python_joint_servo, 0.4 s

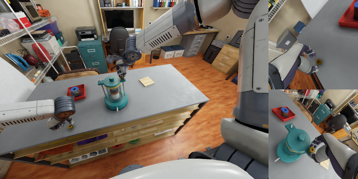R joints 141 15 -146 104 102 -26 59, 581 -67 229, -1 1 -100, 95 31 -1, 17, tips 13 31 124, 23 63 125, 6 62 125, -10 42 56, -22 42 51. L joints 101 49 -123 122 64 -97 150, 449 300 55, -1 0 -100, -26 -97 0, 37, tips 15 -21 125, 23 -73 125, 6 -73 125, -10 -40 66, -21 -39 60. Torso joints 673. Base. Camera 128 -21 567, 68 -18 -71, -26 -97 0
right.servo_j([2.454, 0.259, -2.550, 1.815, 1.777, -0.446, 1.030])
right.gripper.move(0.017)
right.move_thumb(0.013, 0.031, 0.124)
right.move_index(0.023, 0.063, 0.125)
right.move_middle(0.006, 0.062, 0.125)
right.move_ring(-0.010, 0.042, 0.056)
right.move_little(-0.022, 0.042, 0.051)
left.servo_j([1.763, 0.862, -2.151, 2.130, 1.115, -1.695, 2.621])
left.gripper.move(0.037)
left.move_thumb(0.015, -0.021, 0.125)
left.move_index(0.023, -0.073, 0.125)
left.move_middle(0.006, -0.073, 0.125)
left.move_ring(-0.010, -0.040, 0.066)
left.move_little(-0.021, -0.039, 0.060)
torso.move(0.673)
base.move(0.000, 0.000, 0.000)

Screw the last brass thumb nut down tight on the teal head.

right.servo_j([2.353, 0.127, -2.367, 1.714, 1.667, -1.073, 1.880])
right.gripper.move(0.002)
right.move_thumb(0.018, 0.056, 0.115)
right.move_index(0.022, 0.050, 0.121)
right.move_middle(0.005, 0.050, 0.120)
right.move_ring(-0.011, 0.042, 0.056)
right.move_little(-0.021, 0.042, 0.051)
left.servo_j([1.760, 0.862, -2.152, 2.128, 1.113, -1.691, 2.620])
left.move_thumb(0.015, -0.020, 0.124)
left.move_ring(-0.010, -0.040, 0.065)
left.move_little(-0.022, -0.039, 0.059)
torso.move(0.674)
